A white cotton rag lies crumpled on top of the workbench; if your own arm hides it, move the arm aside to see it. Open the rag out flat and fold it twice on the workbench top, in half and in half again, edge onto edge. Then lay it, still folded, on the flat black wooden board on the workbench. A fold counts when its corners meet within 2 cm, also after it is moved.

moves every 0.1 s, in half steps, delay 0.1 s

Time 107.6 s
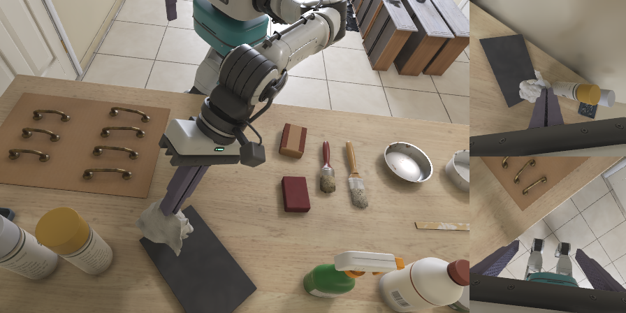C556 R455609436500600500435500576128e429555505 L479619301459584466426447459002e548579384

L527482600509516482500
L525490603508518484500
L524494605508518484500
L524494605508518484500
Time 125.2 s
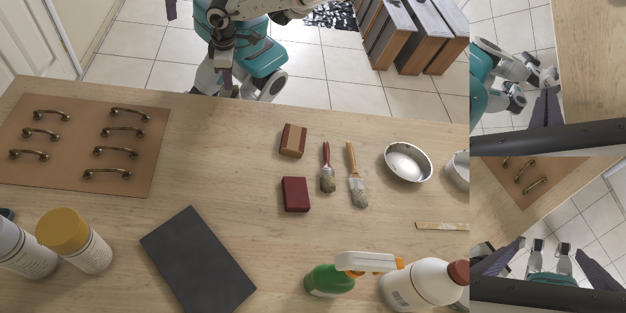C556 R455609436500600500435500576128e429555505 L506665424513598511494512401003e560562396

hold
hold
hold
hold
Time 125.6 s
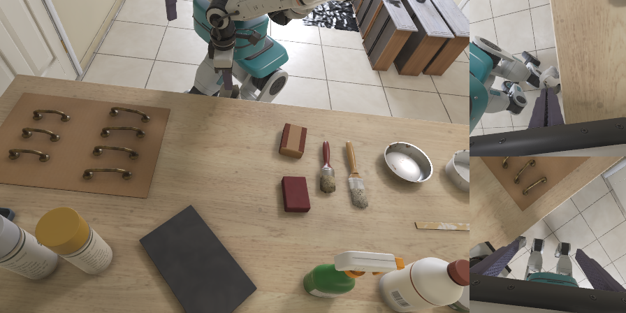C556 R455609436500600500435500576128e429555505 L506665424513598511494512401003e560562396

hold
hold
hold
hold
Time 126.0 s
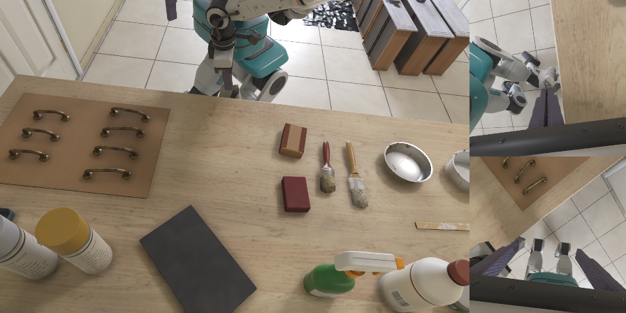C556 R455609436500600500435500576128e429555505 L506665424513598511494512401003e560562396

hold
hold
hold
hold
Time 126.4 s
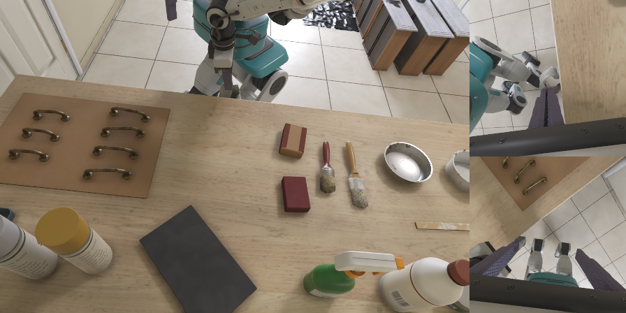C556 R455609436500600500435500576128e429555505 L506665424513598511494512401003e560562396

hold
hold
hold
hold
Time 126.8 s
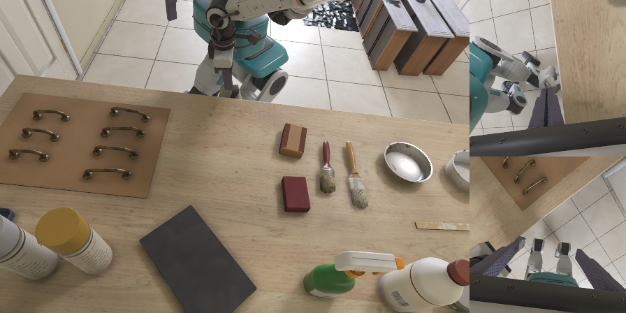C556 R455609436500600500435500576128e429555505 L506665424513598511494512401003e560562396

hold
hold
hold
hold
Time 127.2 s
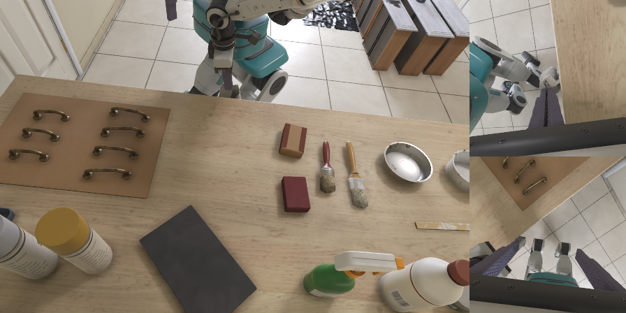C556 R455609436500600500435500576128e429555505 L506665424513598511494512401003e560562396

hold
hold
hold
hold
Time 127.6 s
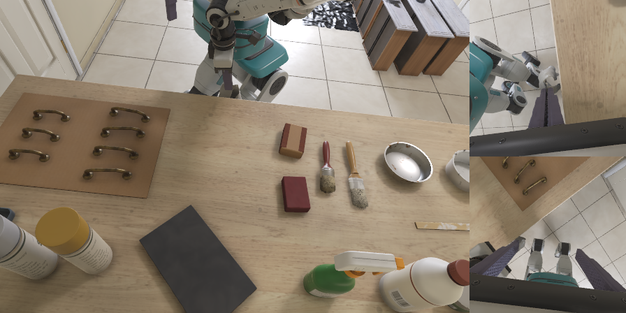C556 R455609436500600500435500576128e429555505 L506665424513598511494512401003e560562396

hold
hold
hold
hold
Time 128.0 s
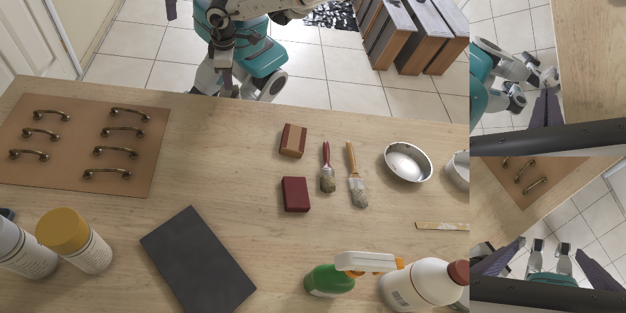C556 R455609436500600500435500576128e429555505 L506665424513598511494512401003e560562396

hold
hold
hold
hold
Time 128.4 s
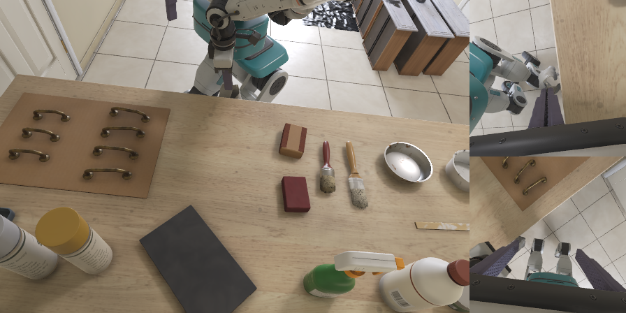C556 R455609436500600500435500576128e429555505 L506665424513598511494512401003e560562396

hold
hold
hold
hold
